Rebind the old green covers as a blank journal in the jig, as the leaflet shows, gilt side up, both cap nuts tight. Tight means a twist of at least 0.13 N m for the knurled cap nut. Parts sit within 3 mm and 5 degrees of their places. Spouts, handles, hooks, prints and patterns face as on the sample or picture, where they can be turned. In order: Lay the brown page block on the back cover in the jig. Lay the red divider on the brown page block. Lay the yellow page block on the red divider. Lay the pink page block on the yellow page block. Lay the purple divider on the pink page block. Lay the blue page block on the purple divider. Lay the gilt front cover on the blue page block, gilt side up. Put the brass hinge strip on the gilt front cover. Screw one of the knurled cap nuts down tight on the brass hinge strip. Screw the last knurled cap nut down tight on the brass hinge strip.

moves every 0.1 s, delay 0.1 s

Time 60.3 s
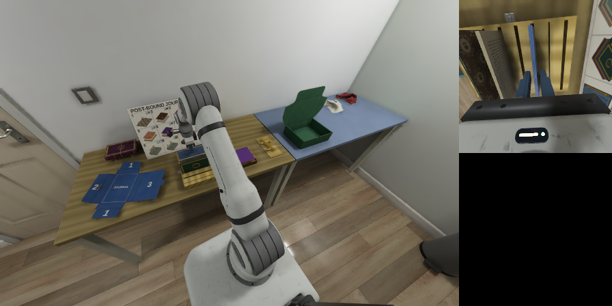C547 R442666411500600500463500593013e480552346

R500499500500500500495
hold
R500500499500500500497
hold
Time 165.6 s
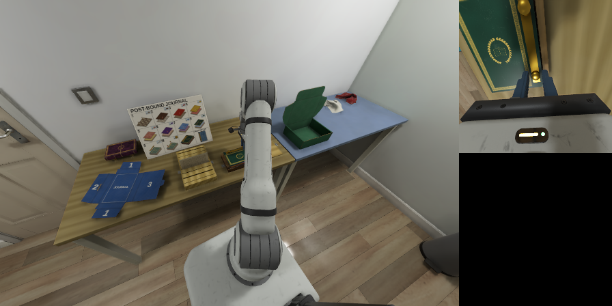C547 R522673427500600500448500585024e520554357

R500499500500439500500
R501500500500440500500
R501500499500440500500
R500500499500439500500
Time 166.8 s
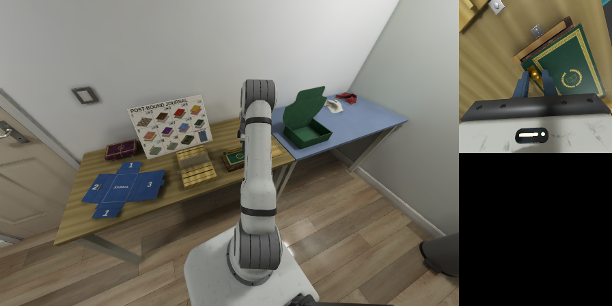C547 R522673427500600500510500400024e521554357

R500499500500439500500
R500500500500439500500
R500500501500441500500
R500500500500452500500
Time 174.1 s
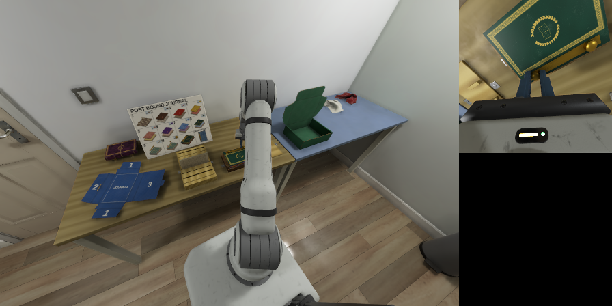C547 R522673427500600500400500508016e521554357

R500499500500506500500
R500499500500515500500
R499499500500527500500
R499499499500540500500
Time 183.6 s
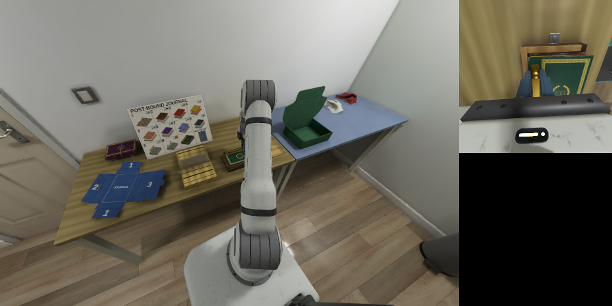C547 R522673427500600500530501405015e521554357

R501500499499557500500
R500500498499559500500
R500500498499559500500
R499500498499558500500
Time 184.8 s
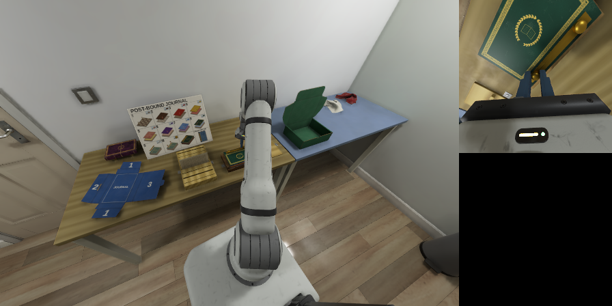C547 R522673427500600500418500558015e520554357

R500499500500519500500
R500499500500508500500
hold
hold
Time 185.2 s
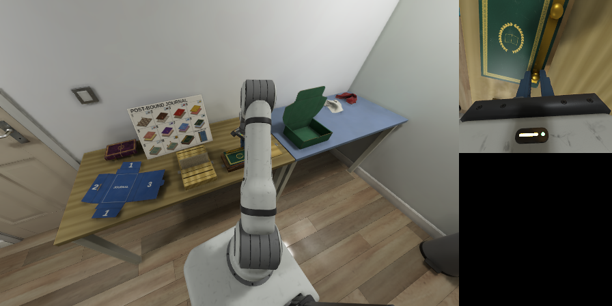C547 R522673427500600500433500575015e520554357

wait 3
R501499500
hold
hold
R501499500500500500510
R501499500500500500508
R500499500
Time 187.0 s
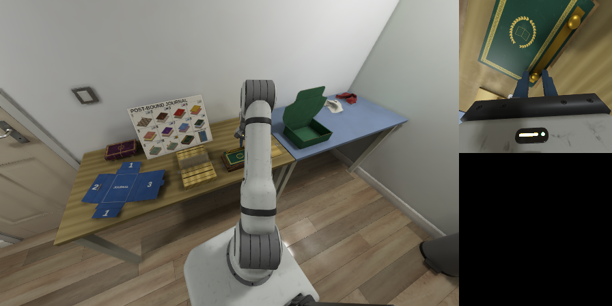C547 R522673427500600500407500537023e521554357

R501500500500450500500
R501500500500450500500
R500499500500456500500
R500500500500466500500
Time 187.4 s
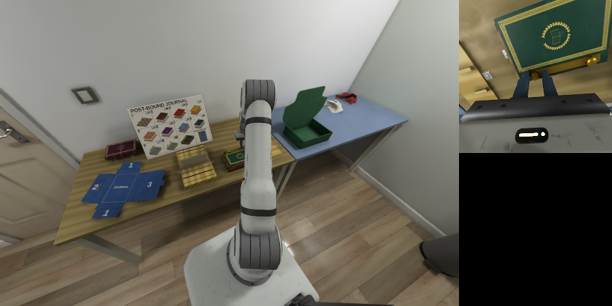C547 R522673427500600500404500474023e521554357

R500500500500478500477
hold
R500499500500498500500
hold
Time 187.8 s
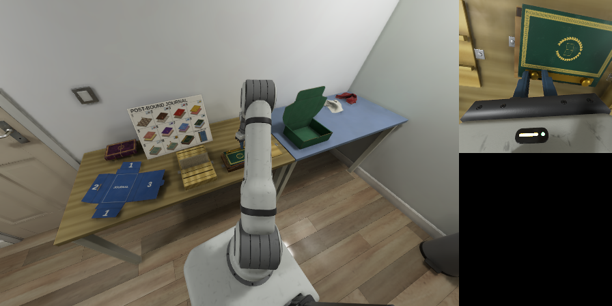C547 R522673427500600500418500442016e521554357

hold
hold
R500500500500506500500
R500500500500518500500
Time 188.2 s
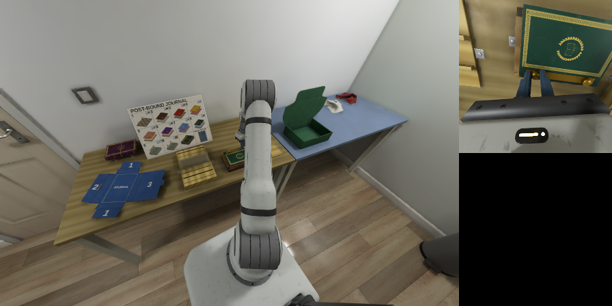C547 R522673427500600500417500444016e521554357

R500500500500533500500
R500500499500546500500
R500500499500554500500
R500500500500557500500
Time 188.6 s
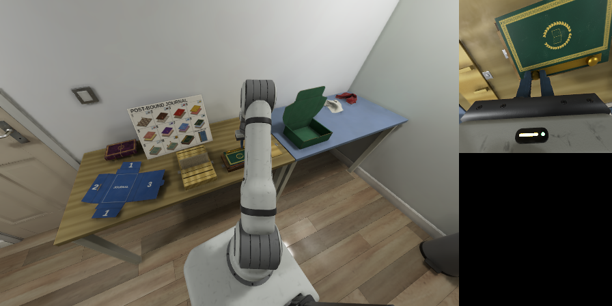C547 R522673427500600500400500502016e521554357

R499500500500558500500
R499500500500558500500
R500500500500557500500
R500499500500557500500
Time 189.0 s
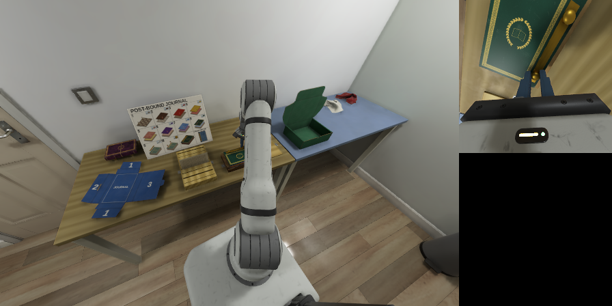C547 R522673427500600500434500575016e520554357

R500499500500558500500
R500500500500558500500
R501500500500551500500
R501500500500540500500
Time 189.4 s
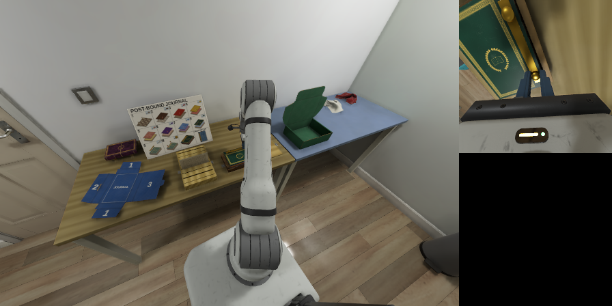C547 R522673428500600500509500600016e521554357

R500500499500526500500
R500500499500512500500
R500500499500504500500
hold
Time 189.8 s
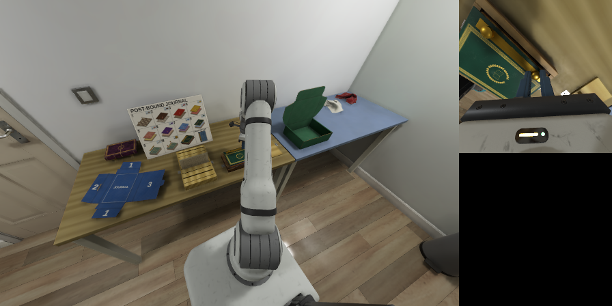C547 R522673428500600500532500595016e521554357

hold
R500500499500507500500
R500500499500515500500
R500501499500525500500
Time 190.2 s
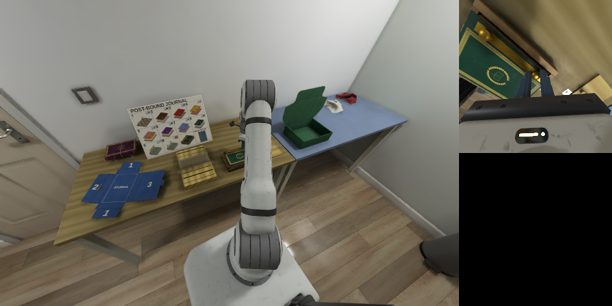C547 R522673428500600500542500591015e521554357

R500501499500530500500
R500500499499527500500
R500500499499521500500
R499500499500513500500
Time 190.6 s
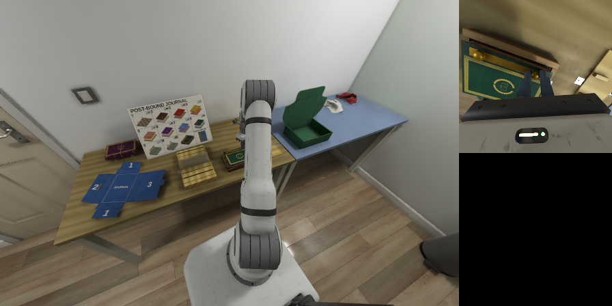C547 R522673427500600500572500569015e521554357

hold
hold
R499500499500500500515
hold
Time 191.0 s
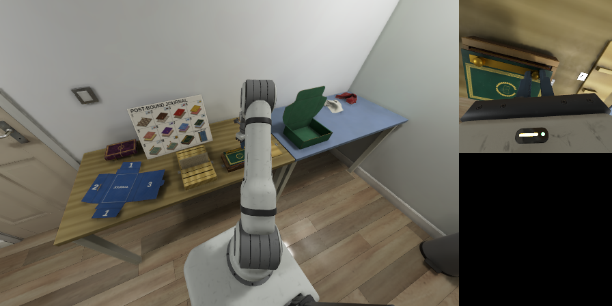C547 R522673428500600500575500566015e521554357

hold
R500500500
hold
hold
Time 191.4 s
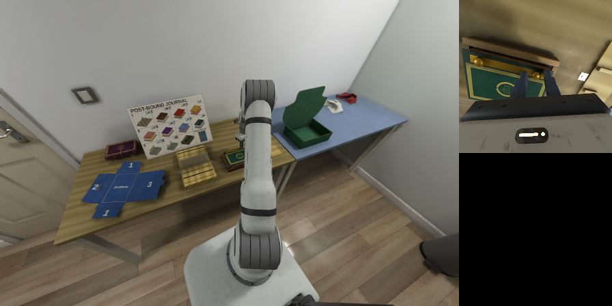C547 R522673427500600500575500566030e521554357

R500499500500500500504
R500496500
R500491500500500500504
R500480500
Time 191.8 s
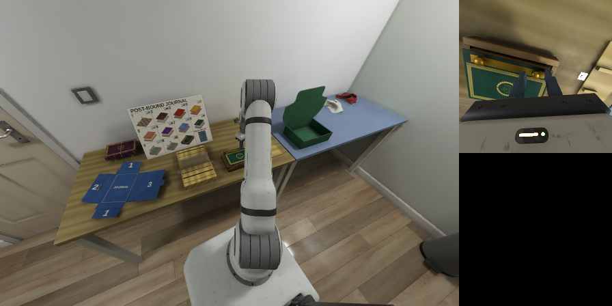C547 R522672427500600500575500566038e521553356

R500470500
R500462500
R500459500
R500466500
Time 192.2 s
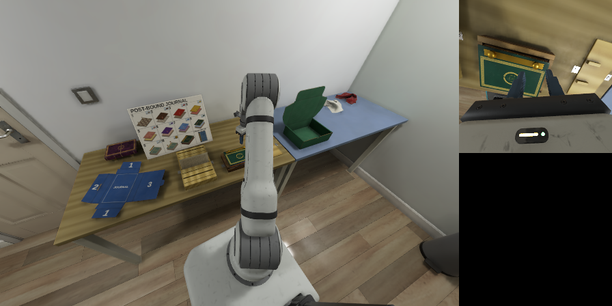C547 R522657427500600501575500566038e520546350

R500478500
R500490500
hold
hold
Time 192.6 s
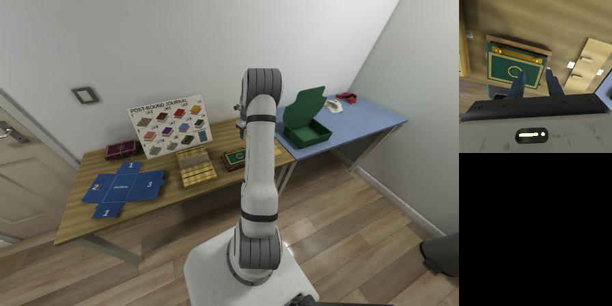C547 R522651427500600500575500566038e520544348

hold
hold
hold
R500501500
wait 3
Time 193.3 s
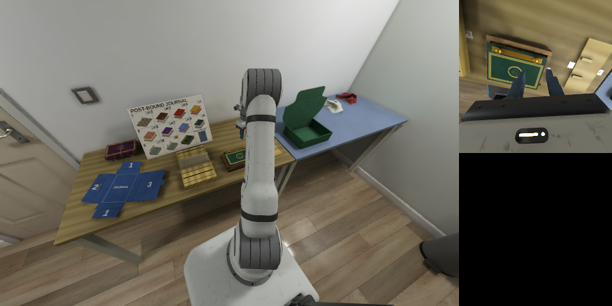C547 R522651427500600500575500566038e520544348

hold
hold
hold
hold
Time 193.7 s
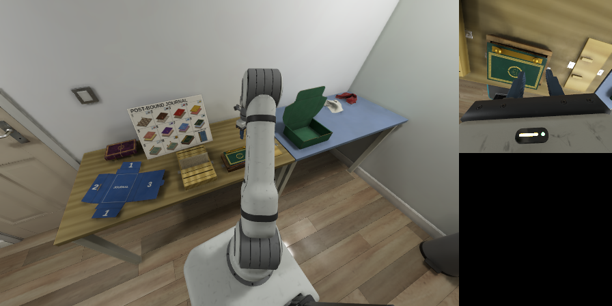C547 R522651427500600500575500566038e520544348

hold
hold
hold
hold
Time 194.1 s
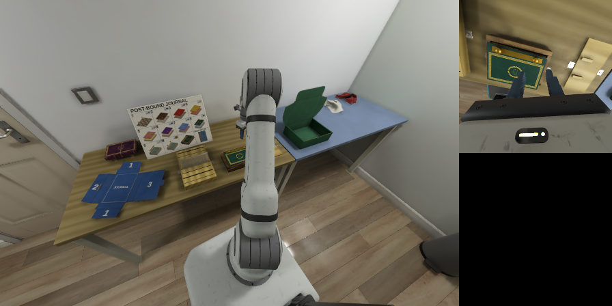C547 R522651427500600500575500566038e520544348

done
